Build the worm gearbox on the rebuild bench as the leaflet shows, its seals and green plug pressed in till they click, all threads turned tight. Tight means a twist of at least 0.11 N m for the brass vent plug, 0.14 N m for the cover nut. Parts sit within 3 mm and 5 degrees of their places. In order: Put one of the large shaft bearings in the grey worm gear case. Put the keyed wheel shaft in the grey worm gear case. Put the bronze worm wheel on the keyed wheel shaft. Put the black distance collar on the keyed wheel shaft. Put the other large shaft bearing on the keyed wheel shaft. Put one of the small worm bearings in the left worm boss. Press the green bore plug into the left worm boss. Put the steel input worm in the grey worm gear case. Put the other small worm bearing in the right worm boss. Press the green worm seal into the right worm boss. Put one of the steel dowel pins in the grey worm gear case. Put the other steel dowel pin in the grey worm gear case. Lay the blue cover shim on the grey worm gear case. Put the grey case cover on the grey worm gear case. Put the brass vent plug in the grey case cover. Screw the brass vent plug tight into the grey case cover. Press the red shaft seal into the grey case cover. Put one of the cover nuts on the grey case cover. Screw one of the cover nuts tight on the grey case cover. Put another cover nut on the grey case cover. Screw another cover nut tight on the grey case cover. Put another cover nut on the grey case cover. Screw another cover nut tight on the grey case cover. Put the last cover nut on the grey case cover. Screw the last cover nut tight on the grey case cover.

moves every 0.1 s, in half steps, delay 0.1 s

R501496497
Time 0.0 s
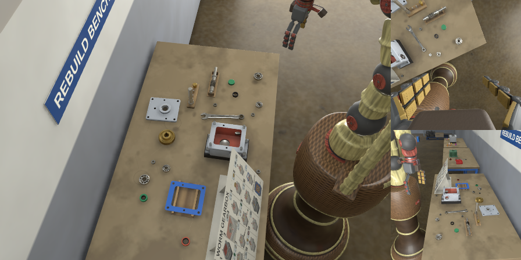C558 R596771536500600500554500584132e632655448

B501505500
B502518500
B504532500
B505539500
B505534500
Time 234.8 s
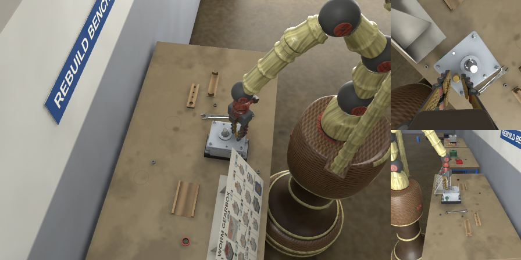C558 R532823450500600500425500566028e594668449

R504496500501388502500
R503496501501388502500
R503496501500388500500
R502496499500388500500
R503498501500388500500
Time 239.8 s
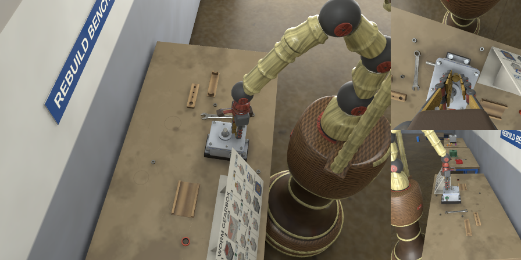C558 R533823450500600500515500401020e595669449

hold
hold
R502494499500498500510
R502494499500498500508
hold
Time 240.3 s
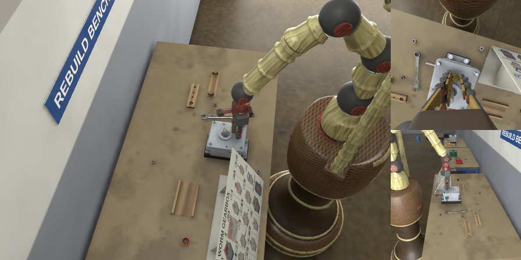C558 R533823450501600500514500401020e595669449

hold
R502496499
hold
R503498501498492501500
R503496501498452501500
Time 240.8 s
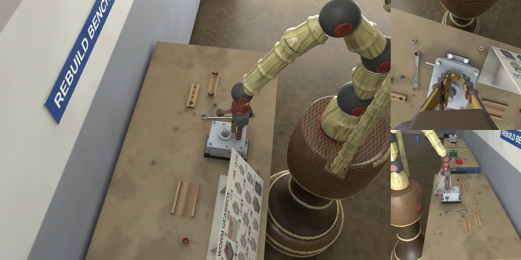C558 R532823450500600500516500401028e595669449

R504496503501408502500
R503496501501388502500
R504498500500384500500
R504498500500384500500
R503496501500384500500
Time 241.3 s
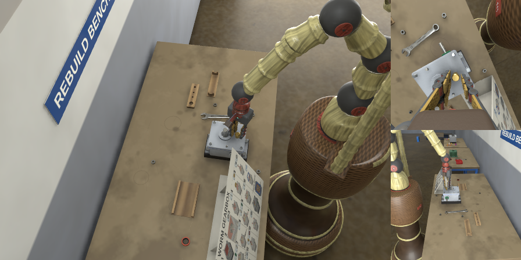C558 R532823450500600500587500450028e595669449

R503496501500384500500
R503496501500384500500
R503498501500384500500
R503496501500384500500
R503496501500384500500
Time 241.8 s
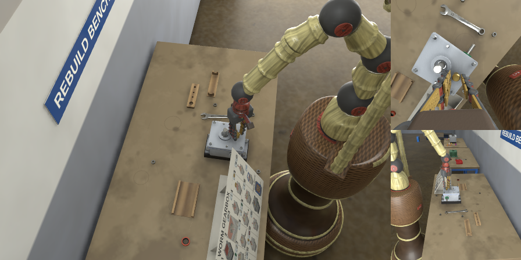C558 R532823450500600500584500554028e595669449

R503496501500384500500
R503498501500384500500
R503498501500384500500
R503496501500384500500
R503496501498384501500
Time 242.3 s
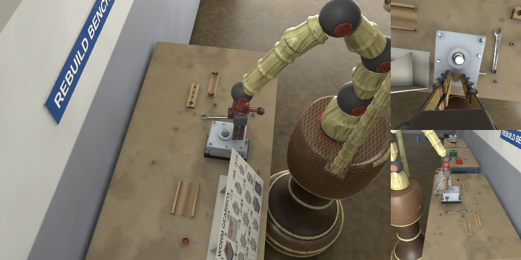C558 R532823450501600500491500600028e595669449

R504496500498384501500
R504498500501384502500
R503498501501384502500
R503496501500384500500
R503496501500384500500
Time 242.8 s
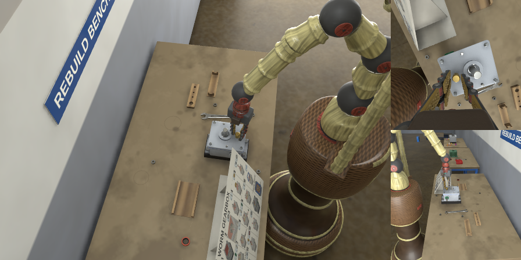C558 R532823450500600500407500537028e595669449

R503498501500384500500
R503498501501384502500
R503496501501392502472
R504496500500432500500
R502496499500476500500
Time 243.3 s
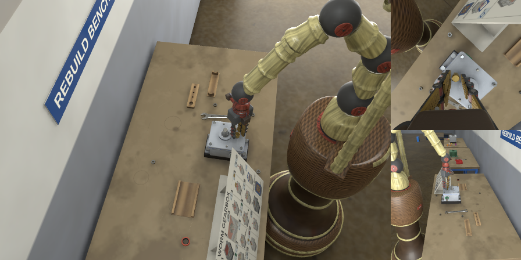C558 R532823450500600500420500440028e595669449

hold
R503496501
hold
hold
hold
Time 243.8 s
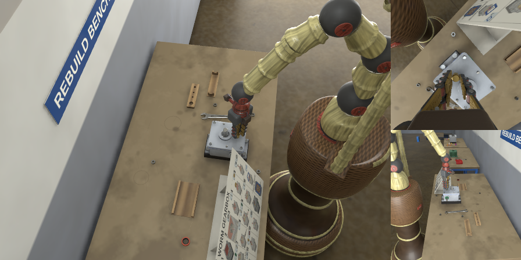C558 R532823450500600500422500437021e595669449

hold
hold
hold
hold
R502496499500544500500
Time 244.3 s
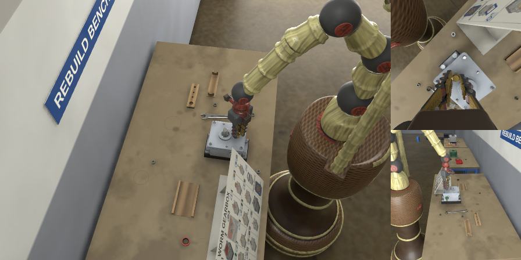C558 R532823450500600500422500437020e595669449

R502496499500590500500
R502496499498606501500
R502496499498608501500
R502496499500608500500
R502496499500608500500
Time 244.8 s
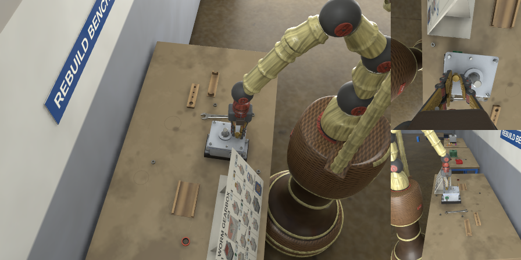C558 R532823450500600500401500514020e595669449

R504496498498608501500
R504496498498608501500
R504496498498608501500
R504496498500608500500
R502496499500608500500
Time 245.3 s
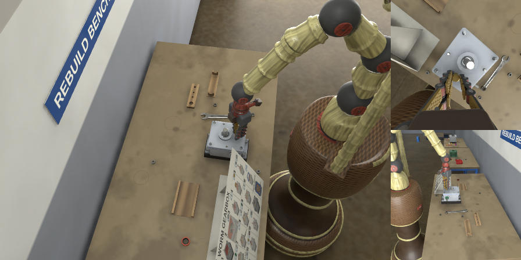C558 R532823451500600500459500591020e595669449

R502496499498608501500
R502496499498610501500
R501496497498610501500
R501496497498608501500
R501496497500602500500
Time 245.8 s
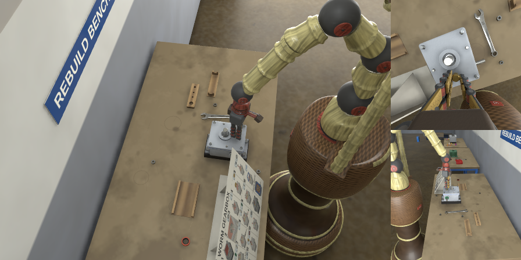C558 R532823451500600500555500583020e595669449

R501496497501566502500
hold
hold
hold
R501496497498538501500
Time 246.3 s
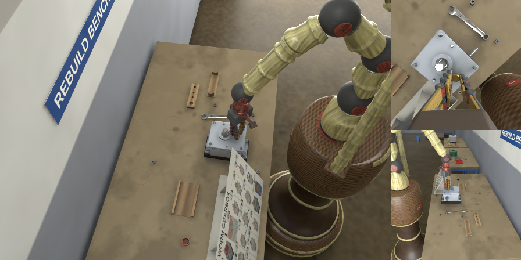C558 R532823451500600501582499558020e595669448

R501496497498574501500
R500496500498586501500
R502496499499580503500
R502496499499552503500
R502496499498522501500
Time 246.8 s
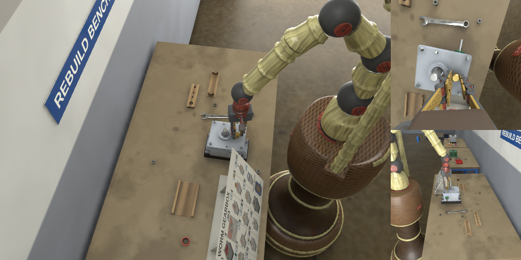C558 R532823451500600501600500502020e594669449

hold
hold
R502496499499502503510
R502496499499502503508
hold
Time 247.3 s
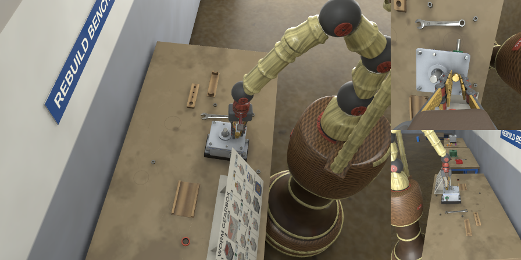C558 R533823451500600500600500497020e595669449

hold
hold
R502496499500500500500
hold
hold
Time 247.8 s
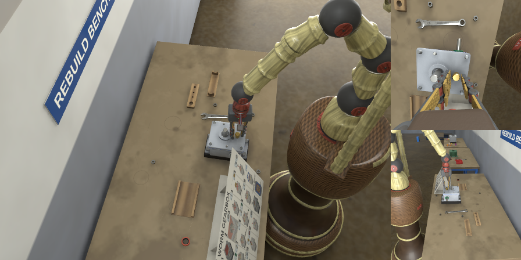C558 R532823450500600500600500497028e595669449

hold
hold
hold
R505496502
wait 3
R502466499500500500526
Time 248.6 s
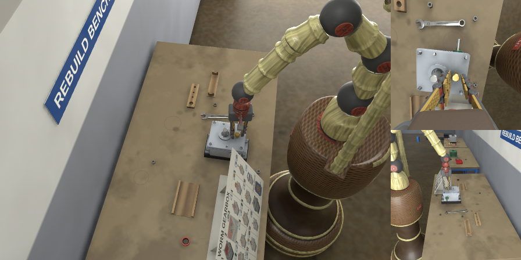C558 R533823450500600500600500497028e595669449

R497434495
R476418479
R453422459
R424448442
R406478429
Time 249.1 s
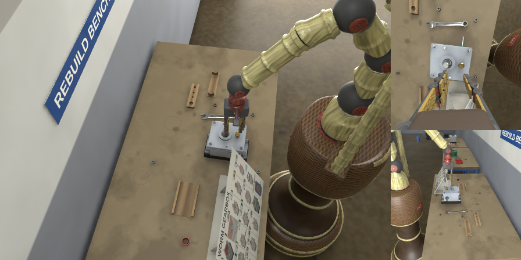C558 R525806444500600501600501497046e602664447

R401504424
R403516423
R408522423
R413526421
R418530416497498504500
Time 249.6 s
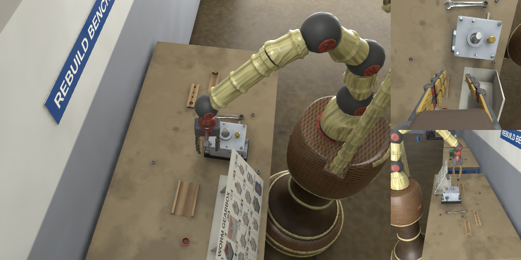C558 R498810424501600501600499497054e581673438

R422534412
R429536404
R439536396
R454538391
R468538388
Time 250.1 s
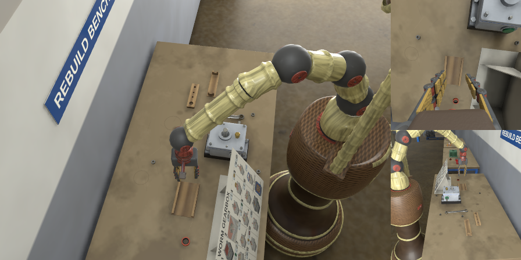C558 R478820398501600501600499498054e563688425

R485540385
R496540381499498503500
R505542381
R511548385
R510556392496500502500
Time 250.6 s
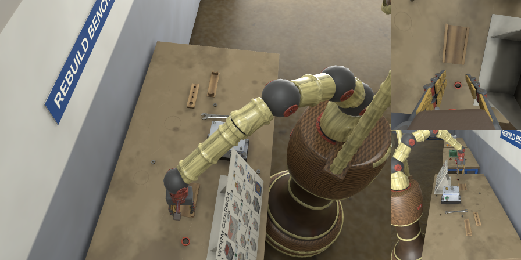C558 R475832366501600501600499499054e555704407

R510566403
R508568431
R505560462
R504532487
R504508498
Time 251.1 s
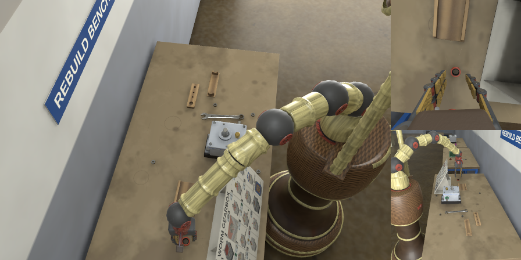C558 R476849346501600501600499499054e552721394

hold
hold
R500516504500500500492
R499532507
R502534508
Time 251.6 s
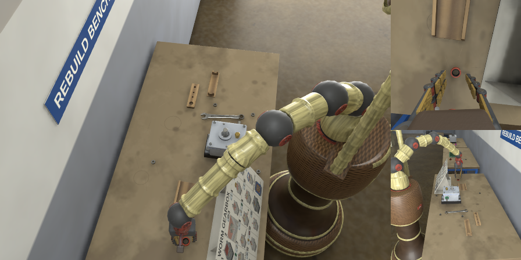C558 R476852347500600500600500499054e551723394

R503524505
R504518503
R505516502
R504510500
hold
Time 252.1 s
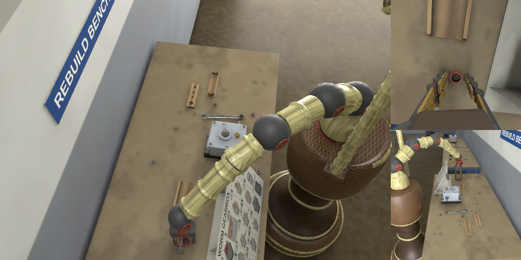C558 R476859348500600500600500499046e550727393

hold
R503494501498498501460
R503494501498498501460
R504496503500500500460
hold
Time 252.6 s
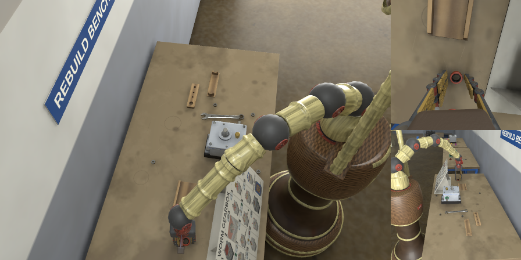C558 R476859347500600499600500500046e550728393

R503496501
R502494499500500500461
R503496501
hold
hold
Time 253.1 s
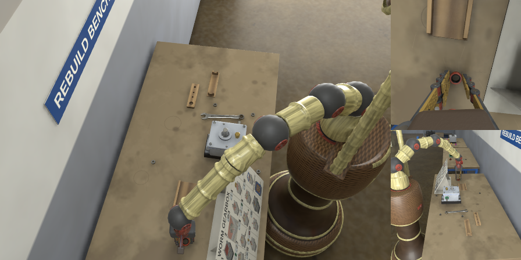C558 R476859347500600500600500499034e550728393

hold
hold
hold
R504464503
R505428506501502502500
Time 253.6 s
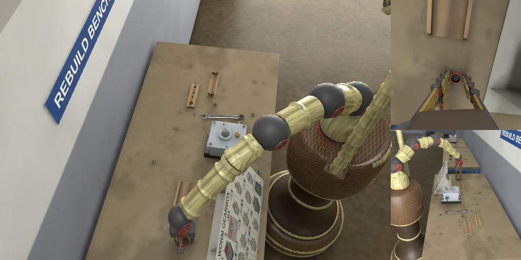C558 R476859348501600500600499499033e549728393

R509398518
R520390535500504500500
R524388553499504498500
R530398568501504497500
R534410581501506497500
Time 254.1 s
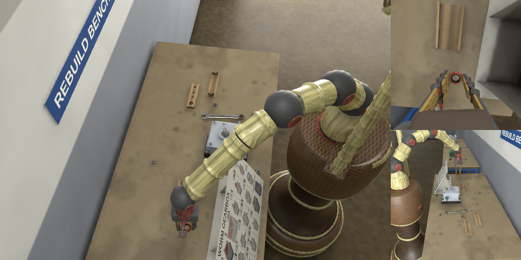C558 R479832356499600499600501496033e557707401

R539422590501506497500
R542432597502506499500
R545438603504506498500
R547446606504506498500
R546452609501506497500
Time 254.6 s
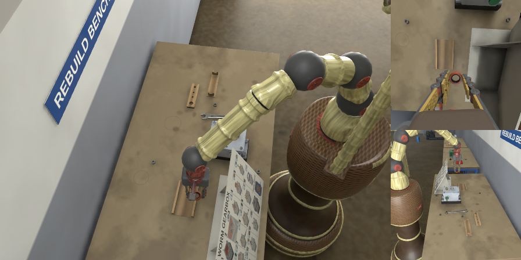C558 R490814381499600499600501491033e569686416

R547460611501506497500
R547462611502506499500
R548466613504506498500
R548468613504504498500
R549474614502504499500
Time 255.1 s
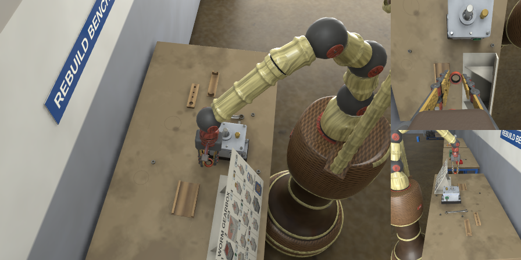C558 R502804411499600499599500485033e583672432

R549478614502506499500
R549486616502506499500
R549496614502506499500
R545518607
R539536595504504498500
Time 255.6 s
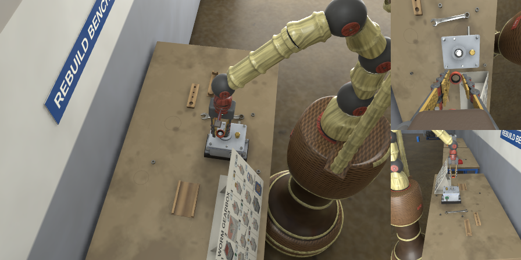C558 R514801442499600498598501480033e597665445

R526550565
R515554535502502499500
R508536512
hold
hold
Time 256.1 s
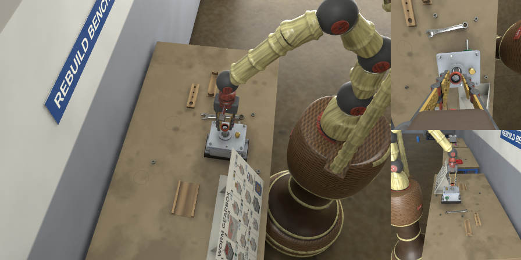C558 R519813453500600500598500479033e593668450

R505494502
hold
hold
R501498502
R501498502
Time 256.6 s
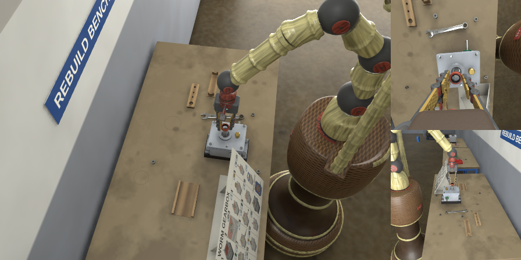C558 R519812454500600500598500479033e594668450

hold
hold
R506506499
R508514498
R506514499503490501500
R504506500503478501500
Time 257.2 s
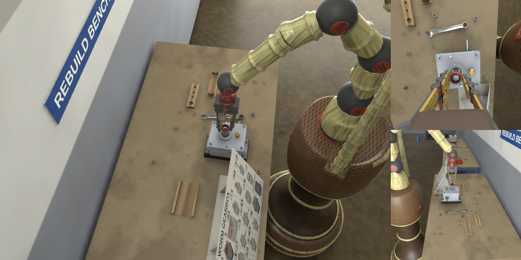C558 R519814453500600500598500479033e592668450

R504502500500474500500
R505502502498474501500
R504502503500472500500
R503500501500472500500
R502502499500472500500
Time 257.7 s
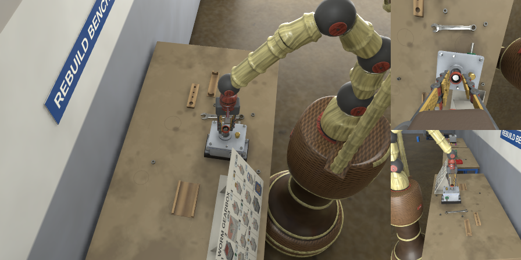C558 R520816454500600500600500502033e592669450

R502500499500476500500
R503498501500484500500
hold
hold
hold
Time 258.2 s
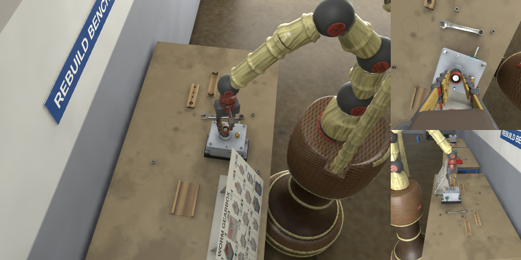C558 R519817453500600500598500520033e591669450

hold
hold
R504496500
hold
hold
R504500500
R504502500500500500510
R504500500500500500507
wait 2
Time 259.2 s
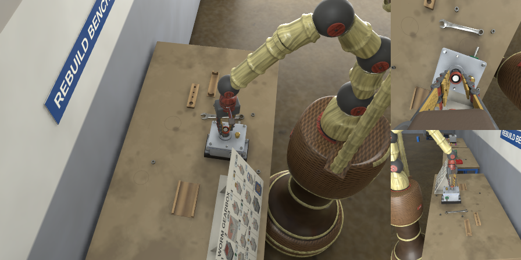C558 R520817453500600501598500520033e591669450

hold
hold
R503494501
R502478499
R504462498
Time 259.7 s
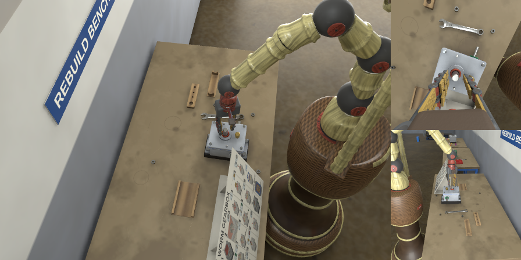C558 R520817453500600500598500520040e591669450

R504470498
hold
hold
R501498502500500500485
R501496502
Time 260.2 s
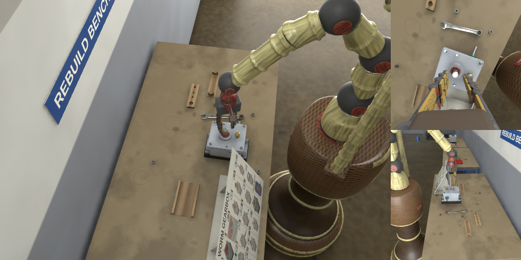C558 R520812453500600500598500520040e594668450

hold
hold
hold
hold
R503500501
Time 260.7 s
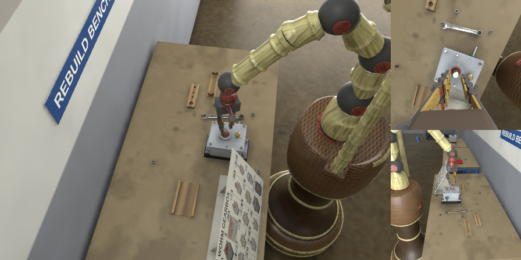C558 R520812453500600501598500520025e594667450

R503510501
R503522501
R503528501
R503530501
R504530500
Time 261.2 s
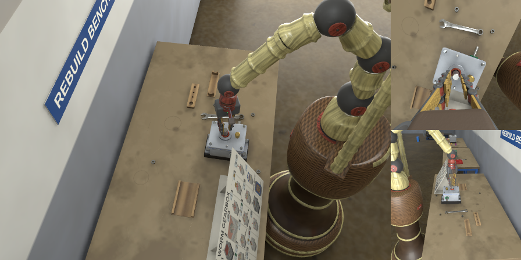C558 R519817453500600500598500520025e591669450

R504528500
R503522501
R503520501
R503520501
R503526501
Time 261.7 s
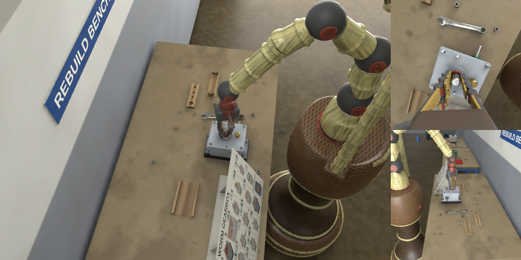C558 R520824453500600500598500520025e586673450

R503528501
hold
hold
R503494501
R503460501500500500509
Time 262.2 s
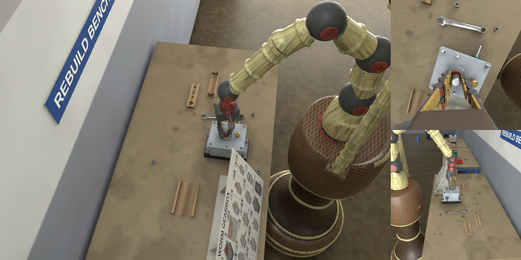C558 R520824453500600501598500520026e585673450

R500420500
R496398497
R470412493
R437444487498502501500
R403484481
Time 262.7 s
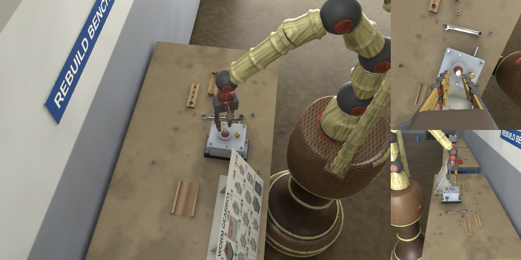C558 R516807452499600501598500520035e594667449

R385514480
R384534478
R390542477501502502500
R395548479
R396552481
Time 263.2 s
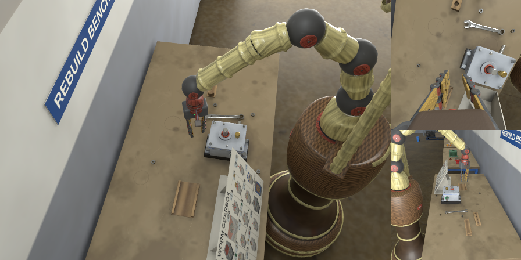C558 R486812447501600500598499518035e571679447

R396558481
R394560480499502503500
R396564481
R401568481
R408572481
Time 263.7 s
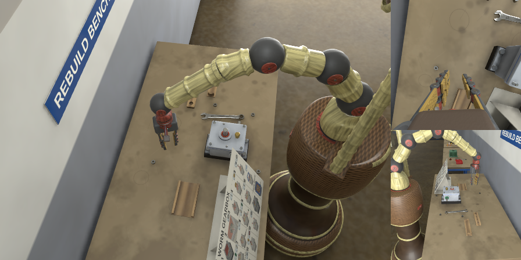C558 R457829442502600500599498517035e547703444

R415574482500502504500
R440570488
R466560495
R486530498
hold
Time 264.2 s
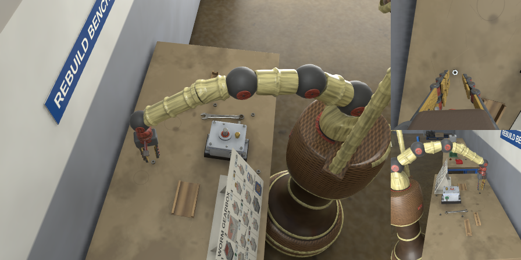C558 R437849438502600501599498516035e532731442

R504494500
hold
hold
hold
R505514502500530500492
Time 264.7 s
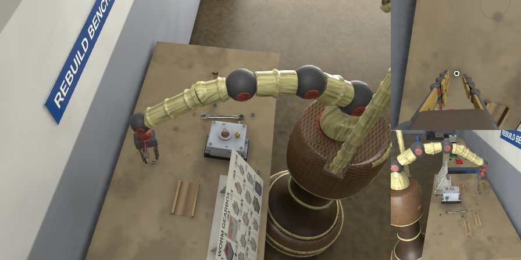C558 R437850438500600501599500516035e532732442

R508528503498556501500
R510534502498550501500
R504524500500530500500
R504522500500514500500
R503520501501504502472
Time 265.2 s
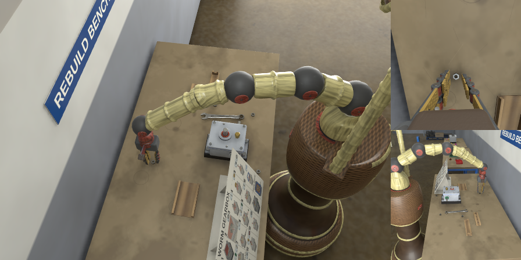C558 R438857438500600500598500483029e531736443

R503512501
hold
hold
hold
hold
